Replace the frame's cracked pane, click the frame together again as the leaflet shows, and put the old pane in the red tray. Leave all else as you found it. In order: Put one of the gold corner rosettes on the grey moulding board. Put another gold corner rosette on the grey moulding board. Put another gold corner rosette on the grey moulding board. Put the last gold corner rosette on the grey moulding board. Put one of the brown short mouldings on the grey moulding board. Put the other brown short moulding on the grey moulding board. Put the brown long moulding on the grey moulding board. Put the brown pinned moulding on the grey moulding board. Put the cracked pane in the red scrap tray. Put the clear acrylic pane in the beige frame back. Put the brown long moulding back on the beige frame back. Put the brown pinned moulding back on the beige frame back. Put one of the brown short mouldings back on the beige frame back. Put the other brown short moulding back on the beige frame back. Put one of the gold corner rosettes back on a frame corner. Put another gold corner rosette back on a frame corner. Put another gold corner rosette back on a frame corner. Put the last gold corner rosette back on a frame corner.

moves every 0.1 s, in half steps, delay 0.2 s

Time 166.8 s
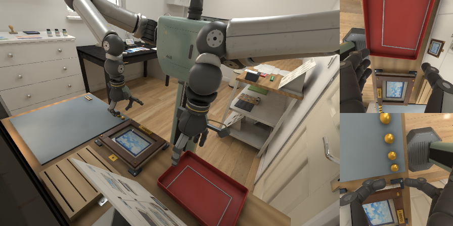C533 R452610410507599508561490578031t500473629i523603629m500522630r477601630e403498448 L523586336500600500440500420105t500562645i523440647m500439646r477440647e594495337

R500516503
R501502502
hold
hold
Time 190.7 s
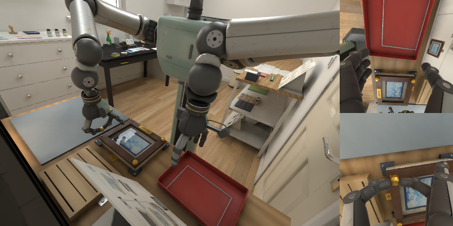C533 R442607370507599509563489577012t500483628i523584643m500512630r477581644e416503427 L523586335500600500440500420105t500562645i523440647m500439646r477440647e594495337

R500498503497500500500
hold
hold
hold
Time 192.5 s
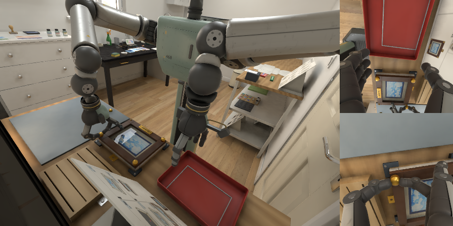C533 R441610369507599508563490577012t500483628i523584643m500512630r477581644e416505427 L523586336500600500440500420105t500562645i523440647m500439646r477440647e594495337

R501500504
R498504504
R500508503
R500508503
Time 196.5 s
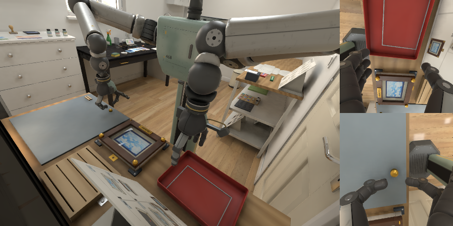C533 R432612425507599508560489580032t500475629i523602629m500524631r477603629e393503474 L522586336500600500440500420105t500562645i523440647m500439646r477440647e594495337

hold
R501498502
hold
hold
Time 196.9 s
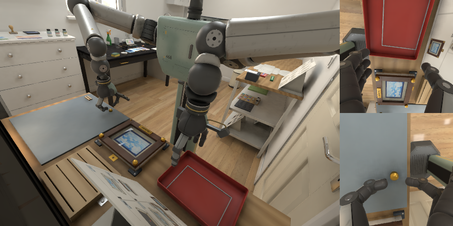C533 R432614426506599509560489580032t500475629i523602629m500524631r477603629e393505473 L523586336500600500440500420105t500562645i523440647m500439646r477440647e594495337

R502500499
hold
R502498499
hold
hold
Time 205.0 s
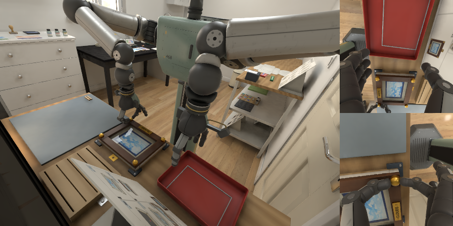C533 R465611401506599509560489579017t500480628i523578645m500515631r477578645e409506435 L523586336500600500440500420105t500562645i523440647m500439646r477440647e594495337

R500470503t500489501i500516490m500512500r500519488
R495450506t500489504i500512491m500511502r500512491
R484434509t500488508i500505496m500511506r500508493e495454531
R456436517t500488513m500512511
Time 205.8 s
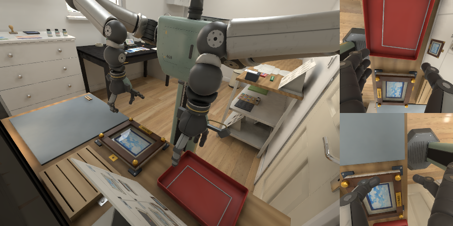C533 R453594405507599508560490580065t500458640i523598633m500540641r477602629e404496448 L523586336500600500440500420105t500562645i523440647m500439646r477440647e594495337

R417464532t500501499e492466575
R435470526t500502498
R455480520t500502499
R475490510
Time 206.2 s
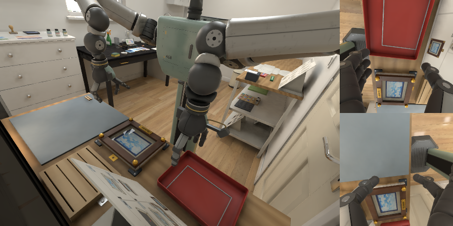C533 R435587412507599508560490580067t500456641i523602630m500541642r477602629e400490466 L523586336500600500440500420105t500562645i523440647m500439646r477440647e594495337

hold
hold
hold
hold
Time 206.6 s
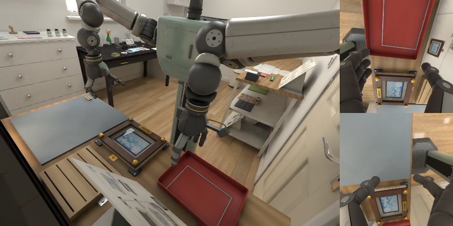C533 R430585413507599508560489580065t500458641i523602629m500541642r477602629e399489472 L523586336500600500440500420105t500562645i523440647m500439646r477440647e594495337

hold
hold
hold
hold
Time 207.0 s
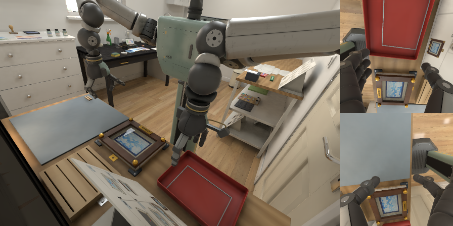C533 R430585413506599508560489580065t500458640i523602629m500541642r477602629e399489472 L523586336500600500440500420105t500562645i523440647m500439646r477440647e594495337

hold
hold
hold
hold
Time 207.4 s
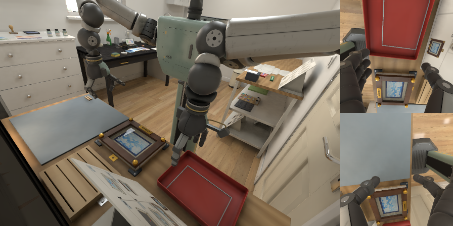C533 R430585413506599508560489580065t500458640i523602629m500541642r477602629e399489472 L523586336500600500440500420105t500562645i523440647m500439646r477440647e594495337

done
